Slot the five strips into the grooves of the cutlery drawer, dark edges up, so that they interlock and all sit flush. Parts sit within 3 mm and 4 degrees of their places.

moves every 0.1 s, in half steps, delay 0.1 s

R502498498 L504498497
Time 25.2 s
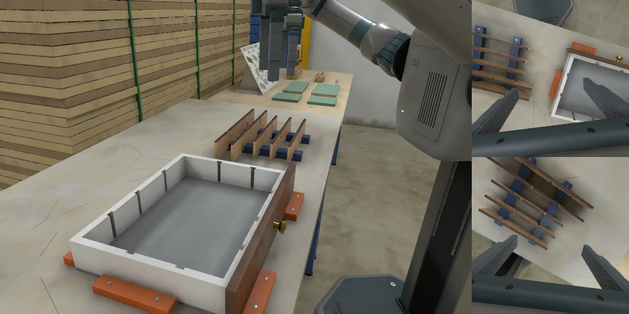C525 R541549529500600500494500600128e579497603 L518537449500600500506500400128e544482368

B498495496
B493483486
B486469474
R508500513 B481459464
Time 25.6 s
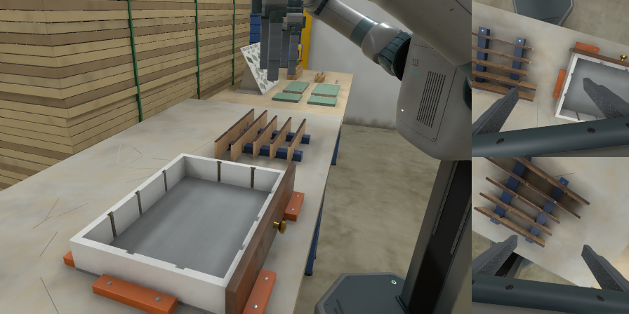C525 R546549538501600501498499600128e588497613 L519537458501600501502501400128e543482379

B479455461
B481458464
L499500492 B486468473
B493484485
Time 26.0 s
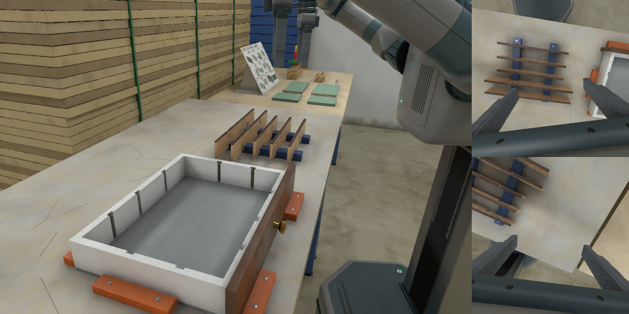C525 R564549570500600499508501600128e612497636 L530537494500600499492499400128e543482409

hold
hold
hold
hold
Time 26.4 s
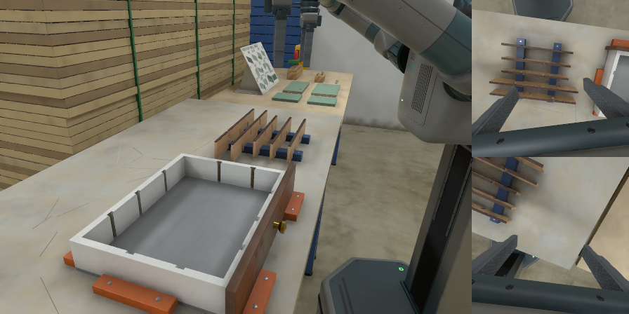C525 R563549568501600500509500600128e613497636 L528537491501600500491500400128e543482410

hold
hold
hold
hold
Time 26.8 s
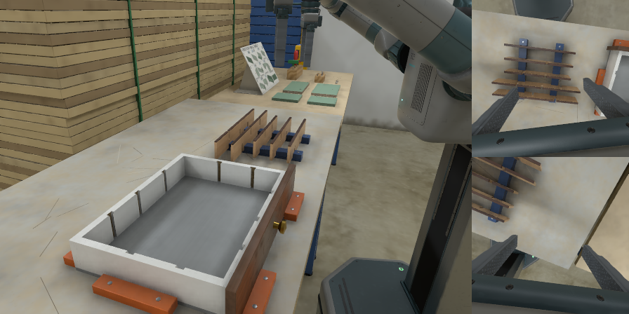C525 R565549571500600499509501600128e614498637 L530537495500600500491500400128e543482411

hold
hold
hold
L503510504500486500492
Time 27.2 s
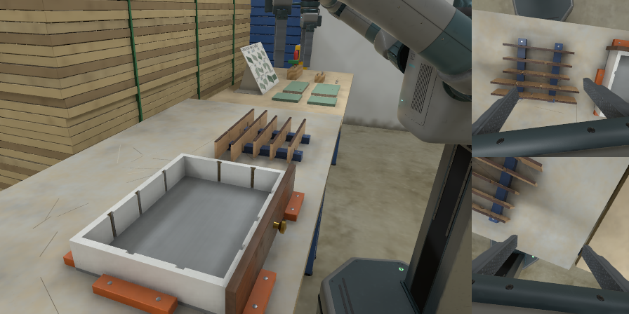C525 R564549570500600500509500600128e613497637 L529537493500600500491500400128e543482410

L499522506500470500483
L497528507500448500500
L497528509500430500492
L499524508500420500500e506486511
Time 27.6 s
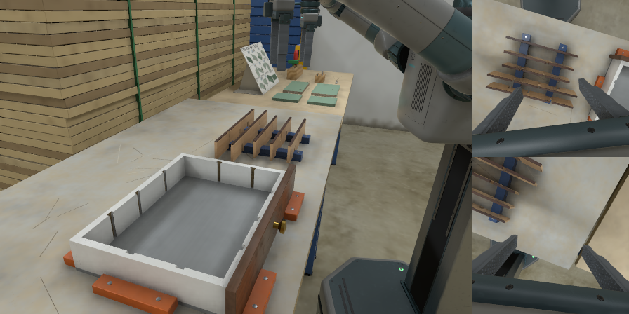C525 R564549570500600500509500600128e613497637 L529541495500600500510500401103e542482411

L501522508500416500492e510482510
L501520508500414502500
L499520506500414502492
L499520506500414502500
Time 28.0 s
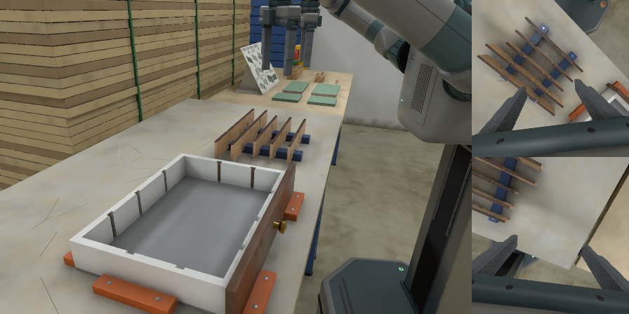C525 R564549570500600500509500600128e613498637 L528545497500600499560499420087e544479413

L499520506502414500492
L501518506502414500500e510480512
L501520506500414500492
L501518506500414502500
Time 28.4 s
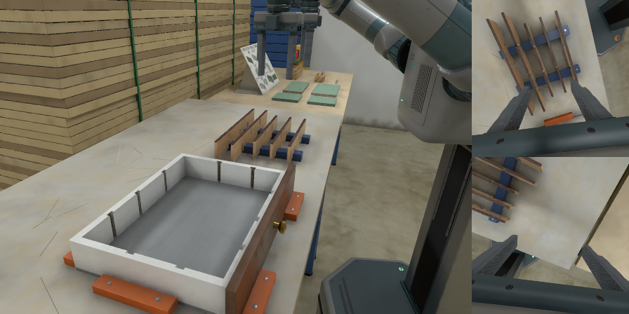C525 R564549570500600500509500600128e613497637 L528549498500600500591499458071e546475415

L501520508500414502492
L499520506500412502500
L499520506500412500491e514480520
L499518506502414500500e514478522
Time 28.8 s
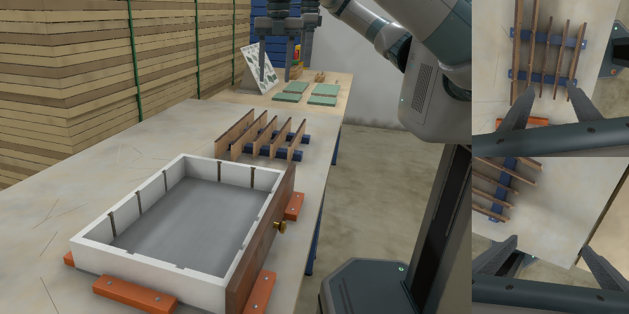C525 R564549570500600500509500600128e613497637 L528552500500600499600500501054e548473417

L499518506502414500492
L499518506500414500500
L499520506500414500492
L499520506500414502500
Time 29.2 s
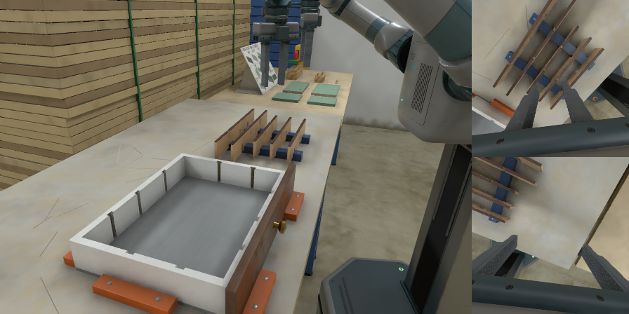C525 R564549570500600500509500600128e613497637 L527555501501600500588500548038e550469421

L499520506500414502492e520478531
L501518506500414502500
L501520508500414500500
L501518508500412500500
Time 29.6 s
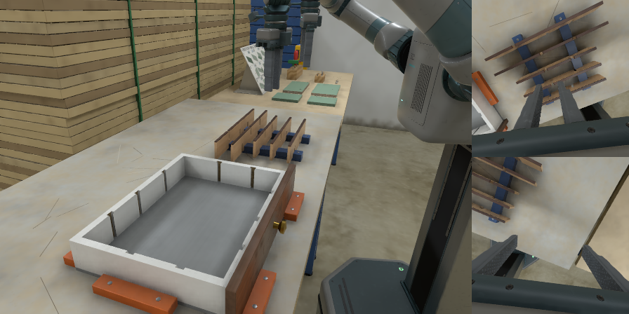C525 R564549570500600500509500600128e613498637 L527559503500600500549500587030e554464426

L499520506500412500500
L499518506500414502500
L499520506500414502500
L499520506500414500500e522482543
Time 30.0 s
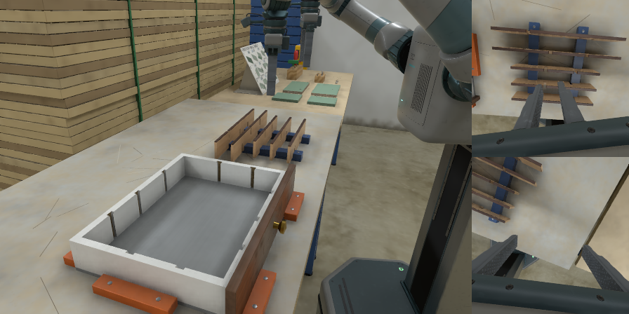C525 R564549570500600500509500600128e613498637 L526562504500600500507500600030e557462431

L499518506500414500500e520484543
L499518506500414500500e507496531
L499518506500414502500e495508519
L499520506500414502500e492514515
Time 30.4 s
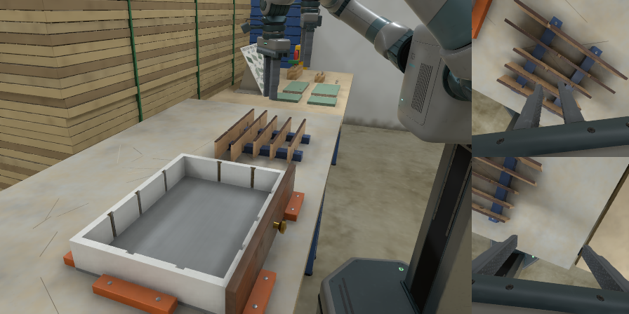C525 R564549570500600500509500600128e613497637 L526566505500600500459500591030e560459437

L499520506500414500500e491514516
L501520506500418500500e491514516
L501518506500426500500e488516512
L501518506500438500500e485518509
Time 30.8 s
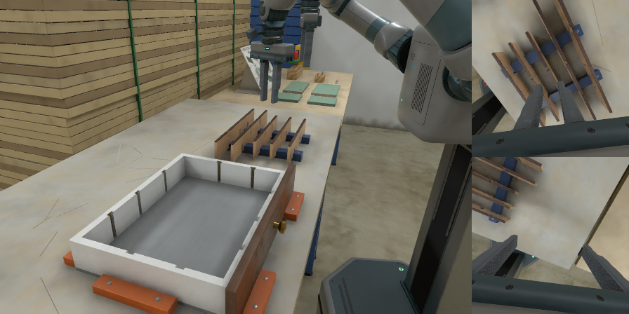C525 R564549570500600500509500600128e613497637 L526569507500600500421500562030e559461439

L499516506500452500500e488516510
L499514504500466500500
L499512504500480502500
L500508502500488502500
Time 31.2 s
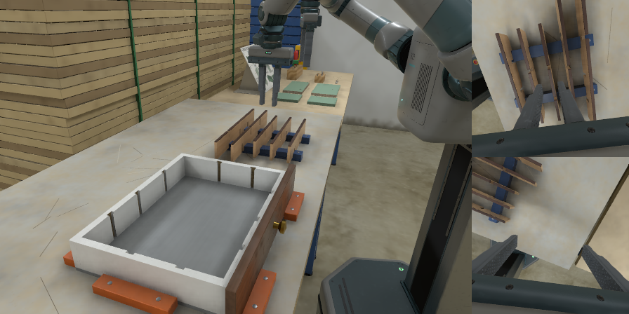C525 R564549570500600500509500600128e613497637 L525572508500600500408501538030e557463441

L502504500
hold
hold
hold
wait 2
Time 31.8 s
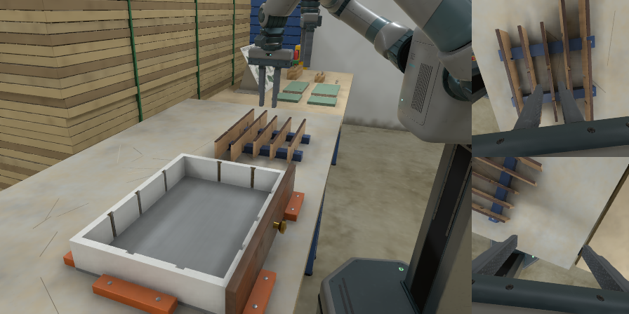C525 R564549570500600500509500600128e613497637 L525573508500600500406500535030e558463442

L503496495
L505496495
hold
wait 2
L502498498
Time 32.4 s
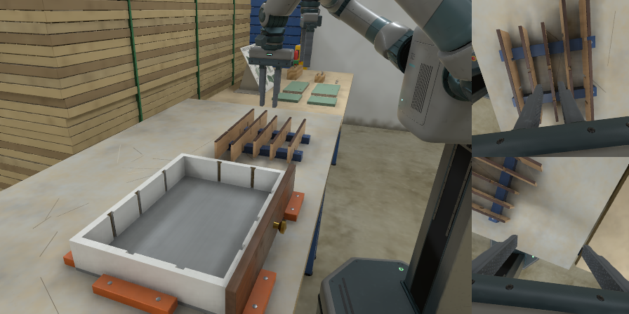C525 R564549570500600500509500600128e613497637 L526573508500600500406500535030e558462442

hold
L502510498
L502530498
L502556498
L502582498
L502596498
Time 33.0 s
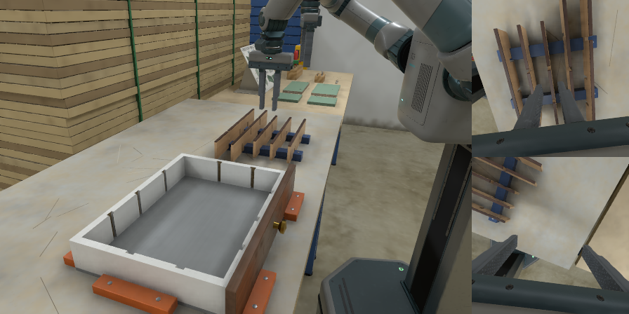C525 R564549570500600500509500600128e613497637 L525577508500600500406500535030e557464443

L502600498502502500500
L502590498
L504576497e470550517
L502554498500500500500e473544507
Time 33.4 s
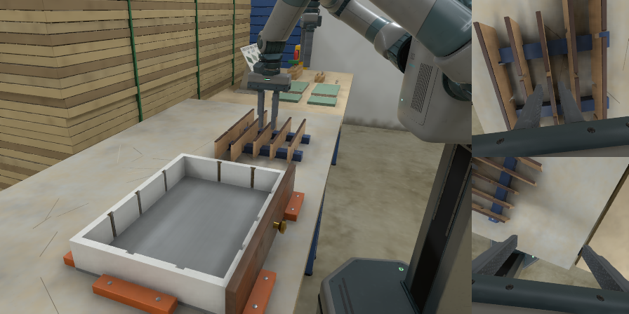C525 R564549570500600500509500600128e613497637 L525593508500600500407500535030e552472447

L504536497e475538498
L502518498e481526495
L502508498
hold
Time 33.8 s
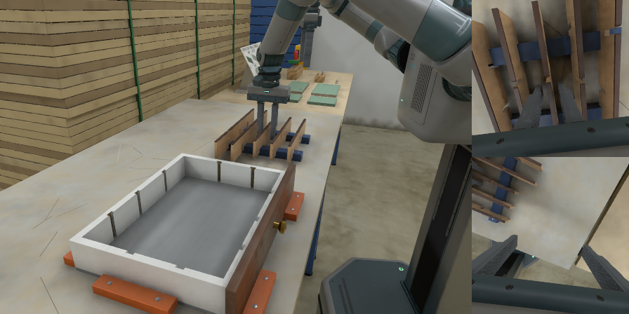C525 R564549570500600500509500600128e613497637 L525601508500600500407500536030e548477448

hold
L502498498500500500470
hold
hold
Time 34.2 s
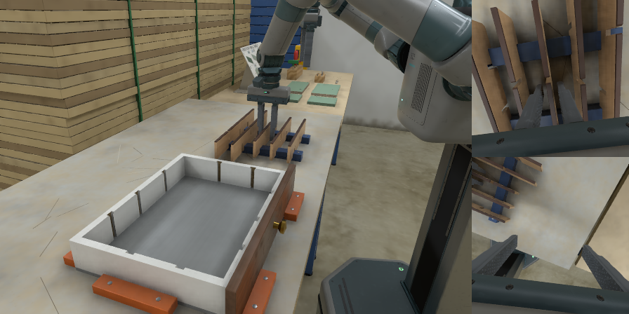C525 R564549570500600500509500600128e613497637 L525601508500600500407500535013e548478448

hold
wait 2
L502474498
L502444498
L502402498
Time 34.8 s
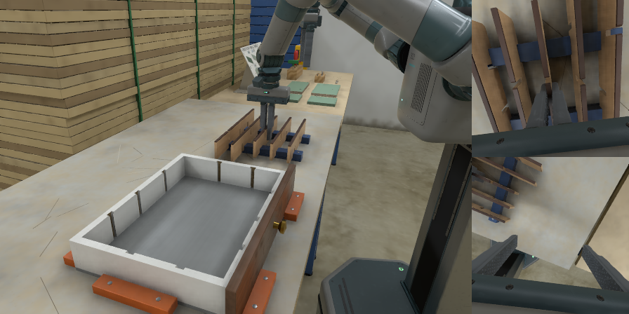C525 R564549570500600500509500600128e613497637 L525601508501600500406501535008e548478447

L501372494
L493362471500502500500
L480372443500506500500
L466404408500514500500
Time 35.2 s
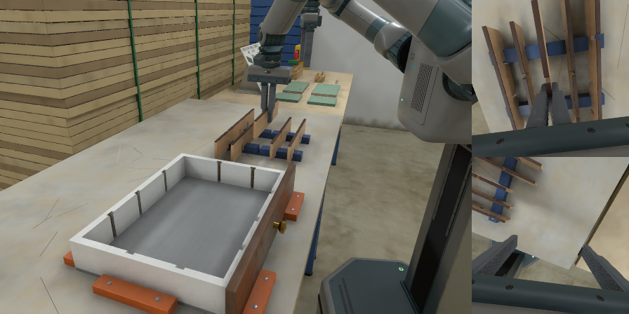C525 R564549570500600500509500600128e613497637 L525583507500600500407500536008e553468441

L455438380500524500500e485508367
L448470363500534500500e473532352
L445488355500544500500e475542354
L445496353500550500500e480550359
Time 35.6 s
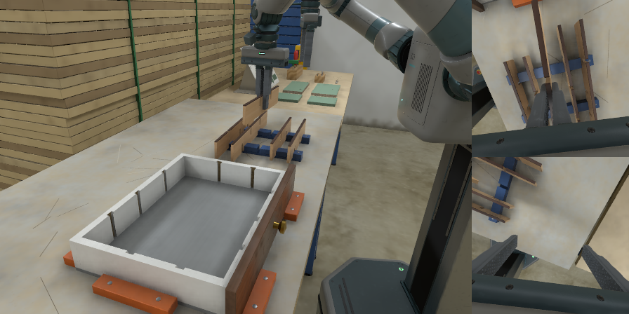C525 R564549570500600500509500600128e613497637 L517570487500600500413500549008e552468414

L445496353500552500500e482562359
L446498353498552500500e489564366
L444498351498552500500e499560376
L444500351498552500500e508552391
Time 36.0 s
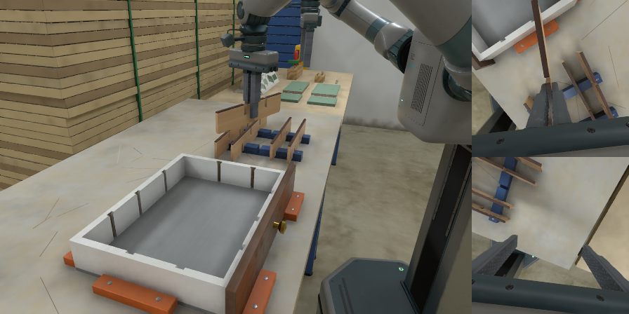C525 R564549570500600500509500600128e614498637 L508570463500600501431500573008e550477391

L445498353500552500500e515548400
L445500353500552500500e517546408
L445498353500554502500
L446498353498554502500
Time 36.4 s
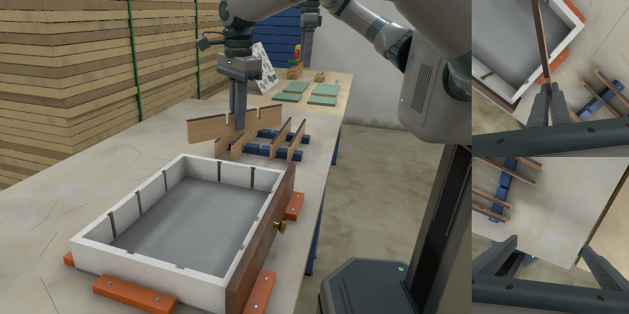C525 R564549570500600500509500600128e614498637 L499570442501600501452500588008e552483378

L445498353498554502500
L445498353498552500500
L445498353498552500500
L446500353498552500500e510538462
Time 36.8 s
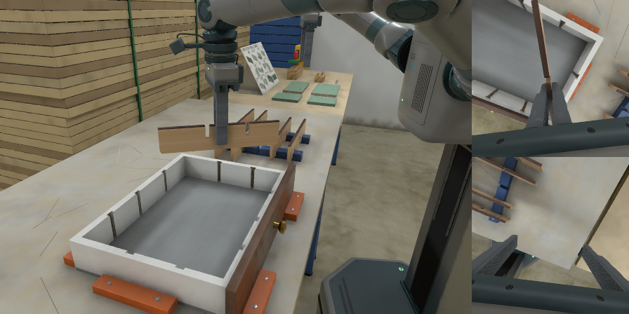C525 R564549570500600500509500600128e614497637 L489570418500600501481500598008e556491365

L445498353498554502500e507534470
L445500353500554502500e501534480
L445502357500552502500
L450512364498544500500
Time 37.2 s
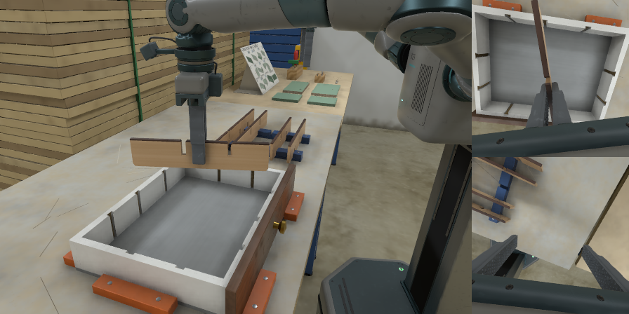C525 R564549570500600500509500600128e614498637 L480570394501600501512499599008e558497359

L455524382498536500500
L466536410
L477544439498512502500
L488538467498506502500
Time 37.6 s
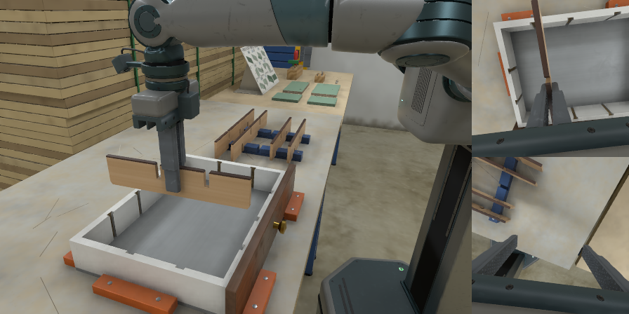C525 R564549569500600500509500600128e614498637 L472575372501600501534499594008e555505358

L496528487
hold
hold
hold
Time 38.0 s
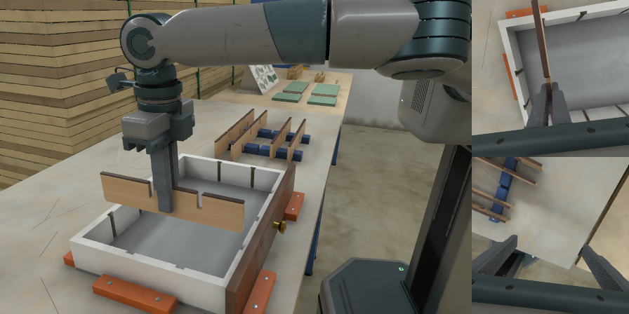C525 R564549569500600500509500600128e614498637 L470579369501600500536500593008e555507357

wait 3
L504498501
hold
hold
L502496502
hold
hold
L502514502
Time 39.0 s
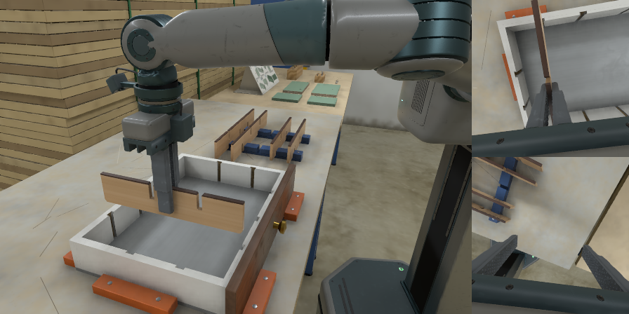C525 R564549569500600500509500600128e614498637 L470580370500600500535500594008e555507357

L504530501
L504540501
L504538501
L502532502
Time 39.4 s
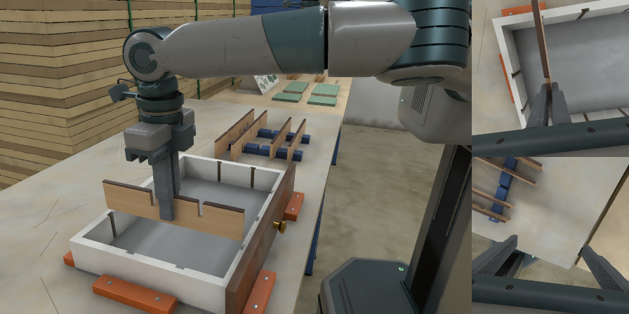C525 R564549569500600500509500600128e614498637 L471584370501600500535500594008e555509357

L502526500
L504526499
L502528500
L502530502
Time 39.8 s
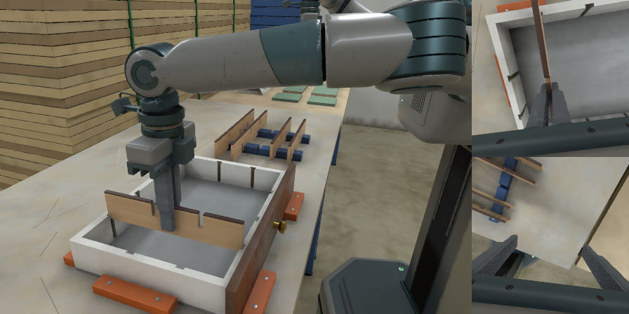C525 R564549569500600500509500600128e614498637 L471590370500600500535500594008e554512356

L502530502
L502532502
L502534502
L502534502e491512508
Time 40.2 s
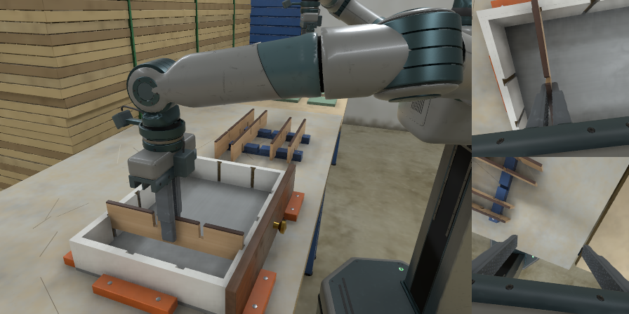C525 R564549569500600500509500600128e614498637 L471596370500600500535500594008e554515356

L504532499
L504526499
L504520499
L502510502
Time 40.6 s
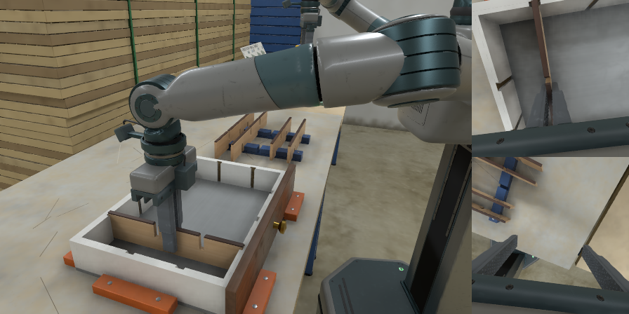C525 R564549569500600500509500600128e614497637 L471601370500600500535500594008e553516356

hold
hold
hold
L502502500500500500522
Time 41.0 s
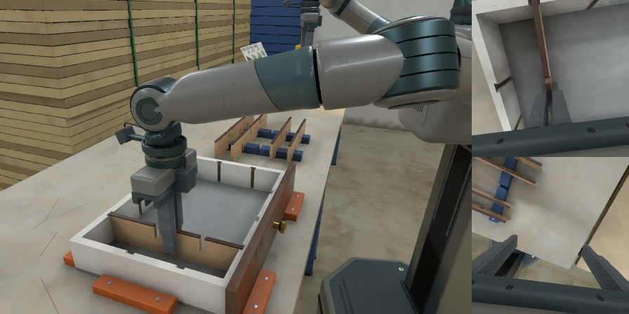C525 R564549570500600500509500600128e614497637 L471601370500600500535500594008e553516356

hold
L502500500
hold
L502490502
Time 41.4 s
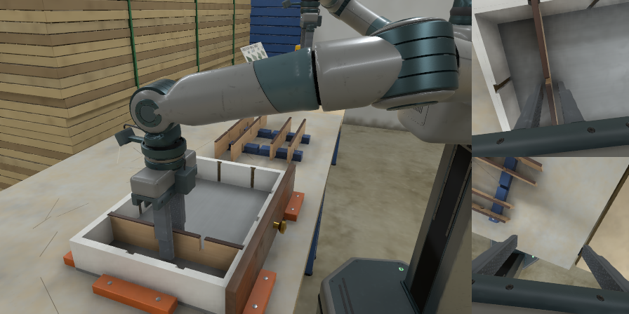C525 R564549569500600500509500600128e614498637 L471602370500600500535500594030e553516356

L502466500
L502434502
L503394508
L509370519500498500500
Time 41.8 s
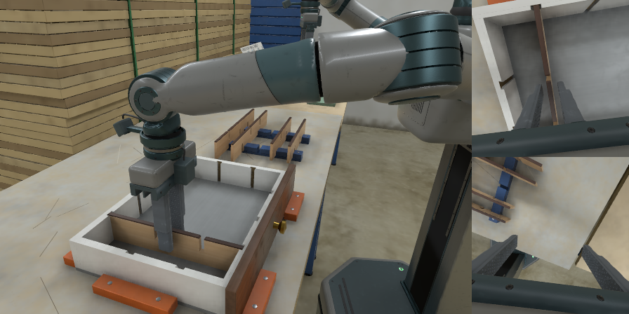C525 R564549569500600500509500600128e614497637 L471596370500600500535500594030e554514356

L519372552500490500500
L529392588500482500500
L539428621500470498500e500444526
L544458639500460498500e496448533
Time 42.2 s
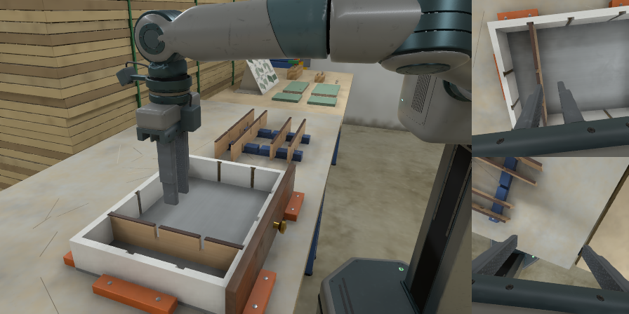C525 R564549569500600500509500600128e614498637 L474575382500600500527500596030e556503358

L548480648500452498500
L548492652500448500500
L548496652500446500500
L548498652502446500500
